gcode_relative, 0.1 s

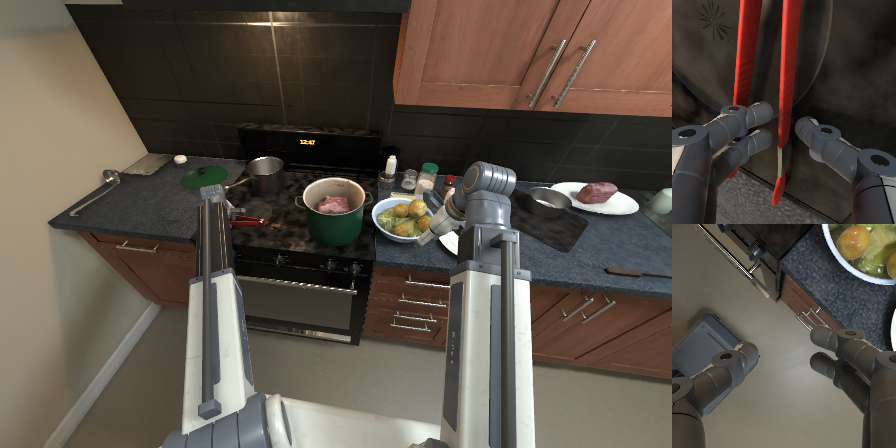R 527 -161 256, 27 20 -94, 73 -68 7, 39, tips 0 -29 145, 12 28 146, -12 28 146. L 740 573 28, 39 23 -89, -90 -11 -43, 17, tips 0 17 146, 12 -16 146, -12 -16 146. Camera 43 13 740, 72 10 -69, 14 -99 0

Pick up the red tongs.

T1 G91 G1 X0.0 Y0.0 Z0.0 A0.0 B0.0 C0.0 S39.8
T2 G91 G1 X0.3 Y-1.7 Z-0.8 A0.0 B0.0 C0.0 S8.1
